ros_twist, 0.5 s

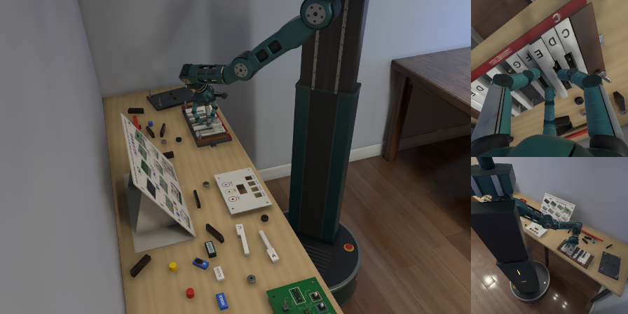R 35 -478 57, 8 7 -99, 96 -27 6, 34, tips 0 -27 153, 21 12 153, -21 12 153. Base. Camera 1352 353 954, -72 -38 -58, -45 89 -3

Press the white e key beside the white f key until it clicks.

twist: {linear: {x: 0.032, y: 0.030, z: 0.011}, angular: {x: 0.03, y: -0.01, z: -0.01}}
gripper: {position: 0.031}
thumb: {thumb_x: 0.000, thumb_y: 0.005, thumb_z: -0.001}
index: {index_x: 0.000, index_y: 0.000, index_z: 0.000}
middle: {middle_x: 0.000, middle_y: 0.000, middle_z: 0.000}
cmd_vel: {linear: {x: 0.000, y: 0.000}, angular: {z: 0.000}}
